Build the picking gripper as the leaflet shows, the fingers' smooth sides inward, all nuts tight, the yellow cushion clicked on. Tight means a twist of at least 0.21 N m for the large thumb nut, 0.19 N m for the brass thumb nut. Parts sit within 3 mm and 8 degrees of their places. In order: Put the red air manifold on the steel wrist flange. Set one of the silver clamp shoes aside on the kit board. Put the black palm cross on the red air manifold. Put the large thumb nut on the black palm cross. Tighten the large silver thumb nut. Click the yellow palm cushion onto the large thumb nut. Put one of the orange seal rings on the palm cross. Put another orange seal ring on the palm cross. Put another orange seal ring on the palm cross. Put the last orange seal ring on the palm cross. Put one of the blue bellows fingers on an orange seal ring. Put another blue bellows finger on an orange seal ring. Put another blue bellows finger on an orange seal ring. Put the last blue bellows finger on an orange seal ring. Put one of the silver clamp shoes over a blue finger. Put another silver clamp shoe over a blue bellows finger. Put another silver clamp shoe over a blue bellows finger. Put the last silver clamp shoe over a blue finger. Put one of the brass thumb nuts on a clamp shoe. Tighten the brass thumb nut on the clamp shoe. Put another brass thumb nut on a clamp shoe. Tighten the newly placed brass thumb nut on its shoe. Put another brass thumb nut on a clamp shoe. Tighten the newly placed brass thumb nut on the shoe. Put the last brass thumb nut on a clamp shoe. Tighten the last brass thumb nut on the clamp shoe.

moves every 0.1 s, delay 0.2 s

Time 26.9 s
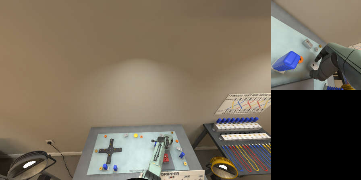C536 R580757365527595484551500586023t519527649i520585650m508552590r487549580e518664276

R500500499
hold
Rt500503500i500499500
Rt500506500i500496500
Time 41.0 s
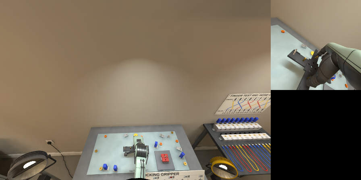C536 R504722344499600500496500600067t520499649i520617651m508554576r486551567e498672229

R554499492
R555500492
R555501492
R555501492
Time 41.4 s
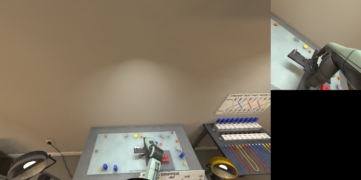C536 R527722340499600500496500600067t520499649i520617651m508554576r486551567e496672232

R555502492
R552504492
R547507493
R536511494
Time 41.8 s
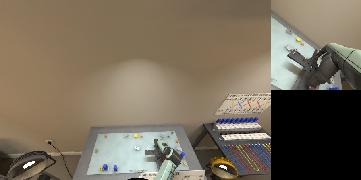C536 R552723337500600500496500600067t520499649i520617651m508554576r486551567e500672241

R521514496
R508514499
R501507500
R499501500
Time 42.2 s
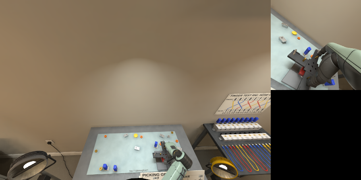C536 R565729334500600500496500600067t520499649i520616651m508554576r486551567e506672247

hold
hold
hold
R500499500
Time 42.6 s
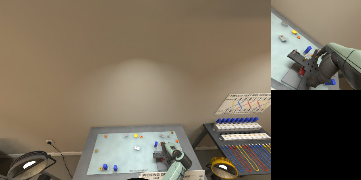C536 R565730334500600499496501600067t520499649i520616651m508554576r486551567e507672247

R501499500500501501500
hold
R501502500
R501504500
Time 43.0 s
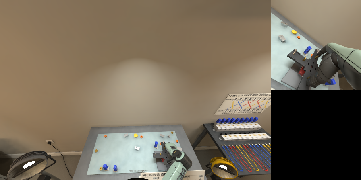C536 R565730334500600499497501600067t520499649i520616651m508554576r486551567e507672247

R500504500
R500504500
R500505500
R500505500
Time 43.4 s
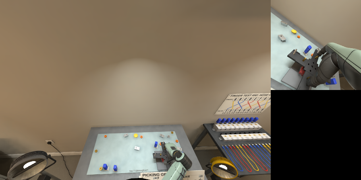C536 R565732334499600499497501600067t520499649i520616651m508554576r486551567e507672248

R500505500
R500505500
R500504500
R500504500
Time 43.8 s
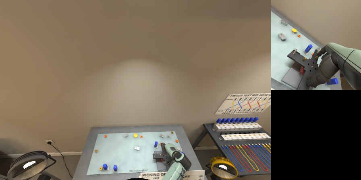C536 R565734335499600499497501600067t520499649i520616651m508554576r486551567e507672248

R500504499
R500505499
R499505500
R500505500
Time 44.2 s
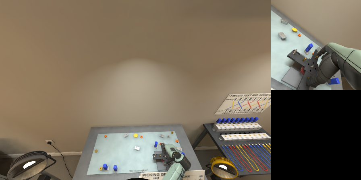C536 R566737334499600499497500600067t520499649i520616651m508554576r486551567e508672248

R500504500
R500504500
R500505500t501515501i499486501
R500504500
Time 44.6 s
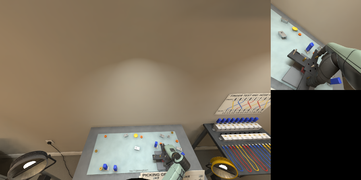C536 R565739334499600499497501600067t520499649i520616651m508554576r486551567e508672248

hold
hold
R500501500499500500500t501513501i501489502
Rt500505501i500496501
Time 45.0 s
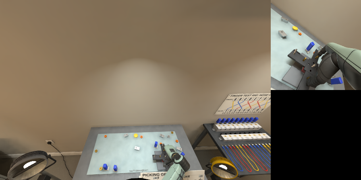C536 R565741335499600500497500600067t520499649i519615650m508554576r486551567e508672248

Rt500499500i500500501
Ri499500500
Rt500499500i500499500
Ri501500500
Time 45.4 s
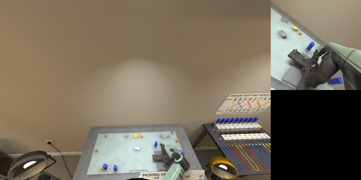C536 R565741334499600499497501600069t520497649i518618650m508554576r486551567e508672248

Rt500498500i501502500
Rt500494500i501506499m500499503r500499502
Rt500494500i501506499m500499507r500499506
Ri500502500m500498509r500499506
Rm500500507r500499507
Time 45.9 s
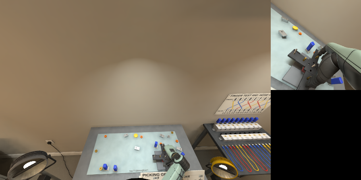C536 R565741334499600499497501600075t520493649i519621650m508553577r487551568e508672248

R500494500m500500506r500499506
R500486500r500499505
R500483500r500499503
R500484500
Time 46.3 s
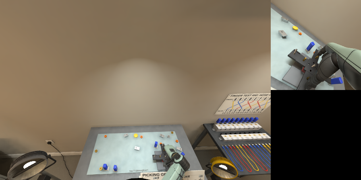C536 R565740334499600499497501600078t520490648i519623649m508552587r487549576e508672248

R499489500m499500501
hold
R500500500
hold
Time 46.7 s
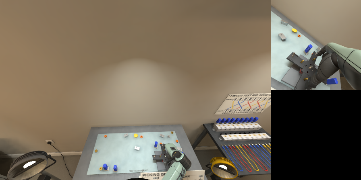C536 R565733334500600499497501600078t520490648i519623649m508552589r487548579e507672248

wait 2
Rt500499500i501501500
Rt500498500i501502500
Rt500498499
Ri500501500
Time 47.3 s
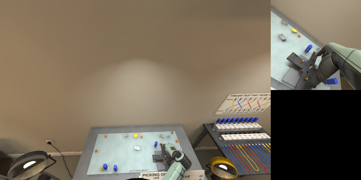C536 R565733334499600499497501600079t520489648i519623649m507552590r487548579e508672248

hold
Rt500499500
hold
hold
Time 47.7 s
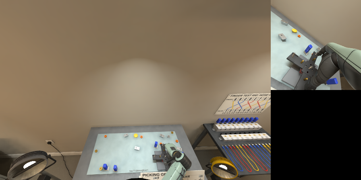C536 R565733334499600499497501600081t520488647i520624649m507552590r487548579e508672248

R500492501t500508501i500493501
R501484502t500511501i500489501
R503476506t499511501i499488501
R505472511t499510500i499490500
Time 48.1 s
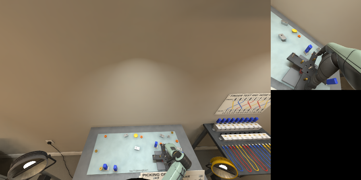C536 R565732334499600499497501600079t520489648i520623649m507552590r487548579e508672248

R511472522500499500500t500510500i500490500
R515476532500498500500t500510500i500489498
R518482539t500509497i500489492
R519488541500499500500t500510490i501490487
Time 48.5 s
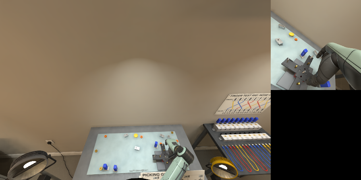C536 R568721340500600499497501600057t519504649i519607650m507552590r487548579e512671252

R520492542501498500500t502511484i503491484
R520495542t502509484i502492489
R520498542501499499500i501497495
R520501542501498499500t501505495i500498498
